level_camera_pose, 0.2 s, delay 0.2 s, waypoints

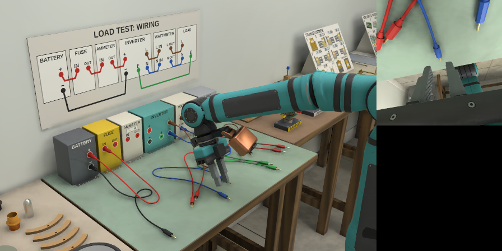R 107 683 1088, 33 88 -33, 69 1 72, 24. Camera 742, 0 42 91, 100 0 0
R527671522533588467569501572024

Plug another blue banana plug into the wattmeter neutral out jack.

R527671522534588467569500572024
